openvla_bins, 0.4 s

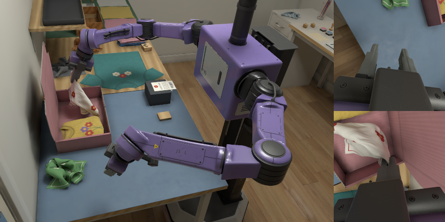R -410 -139 1233, -47 75 47, -83 -21 -51, 3. L -171 171 881, -42 43 80, 32 -75 57, 42. Base. Camera 896, 7 -76 -64

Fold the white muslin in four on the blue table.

142 85 94 123 116 141 14 128 128 128 128 128 128 114 128 128 128
